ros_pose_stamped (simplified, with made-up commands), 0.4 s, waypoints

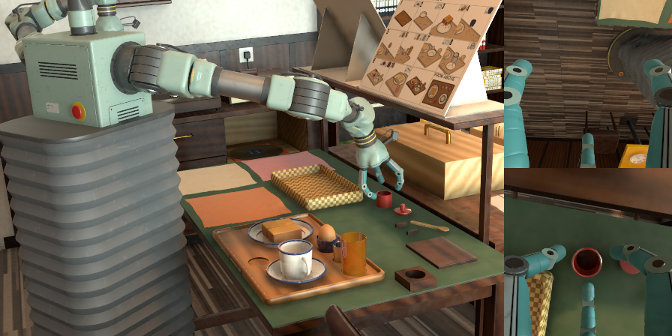R 557 -542 58, 35 -15 -93, -76 -62 -19, 63, tips 0 -40 147, 35 20 146, -34 20 146. L 392 343 389, 0 0 -100, 0 -100 0, 142, tips 0 82 147, 71 -41 147, -71 -41 147. Base. Camera -1070 -1406 702, 74 60 -30, 62 -78 -6
right_pose: {position: {x: 0.5575, y: -0.5419, z: 0.0577}, orientation: {x: -0.878, y: 0.437, z: -0.193, w: 0.013}}
right_gripper: {position: 0.0634}
right_thumb: {thumb_x: 0.0000, thumb_y: -0.0400, thumb_z: 0.1466}
right_index: {index_x: 0.0345, index_y: 0.0197, index_z: 0.1464}
right_middle: {middle_x: -0.0341, middle_y: 0.0198, middle_z: 0.1462}
left_pose: {position: {x: 0.3923, y: 0.3428, z: 0.3891}, orientation: {x: 1.000, y: 0.000, z: -0.001, w: 0.000}}
left_gripper: {position: 0.1421}
left_thumb: {thumb_x: 0.0000, thumb_y: 0.0820, thumb_z: 0.1466}
left_index: {index_x: 0.0711, index_y: -0.0411, index_z: 0.1465}
left_middle: {middle_x: -0.0711, middle_y: -0.0410, middle_z: 0.1465}
base: {forward: 0.0000, left: 0.0000, turn_left: 0.000}

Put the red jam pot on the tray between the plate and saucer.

right_pose: {position: {x: 0.5604, y: -0.5427, z: 0.0307}, orientation: {x: -0.880, y: 0.437, z: -0.184, w: 0.012}}
right_gripper: {position: 0.0636}
right_thumb: {thumb_x: 0.0000, thumb_y: -0.0397, thumb_z: 0.1467}
right_index: {index_x: 0.0349, index_y: 0.0199, index_z: 0.1464}
right_middle: {middle_x: -0.0343, middle_y: 0.0200, middle_z: 0.1463}
left_pose: {position: {x: 0.3926, y: 0.3429, z: 0.3889}, orientation: {x: 1.000, y: 0.000, z: -0.001, w: 0.000}}
base: {forward: 0.0002, left: 0.0002, turn_left: 0.000}
